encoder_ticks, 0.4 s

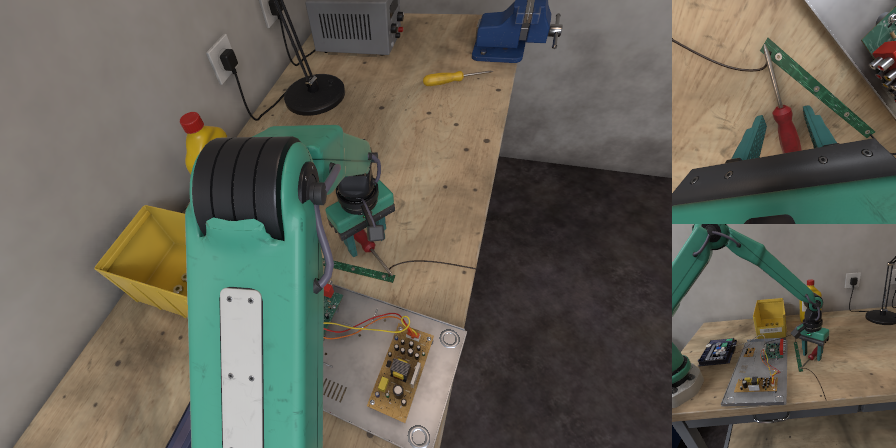R joints -11 41 94 45 -39, 494 100 20, 0 0 -100, -78 63 0, 53. Camera 92 -101 658, 52 34 -78, 35 -92 -16
1918,2510,3120,2565,1600,53

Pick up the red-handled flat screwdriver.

1918,2517,3122,2555,1602,13
